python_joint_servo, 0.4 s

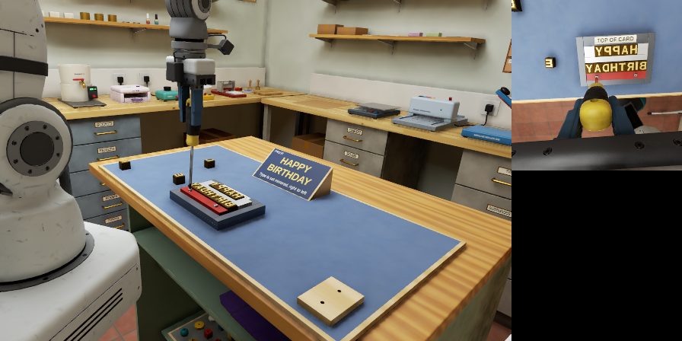R joints 10 2 127 0 51 19, 417 -60 205, 1 0 -100, -47 -88 0, 31. Torso joints 542. Base. Camera -251 -420 360, 90 28 -33, 32 -95 5
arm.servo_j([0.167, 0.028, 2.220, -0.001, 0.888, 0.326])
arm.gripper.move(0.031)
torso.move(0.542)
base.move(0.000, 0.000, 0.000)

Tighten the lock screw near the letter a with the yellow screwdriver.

arm.servo_j([0.175, 0.023, 2.231, -0.002, 0.884, 1.302])
arm.gripper.move(0.022)
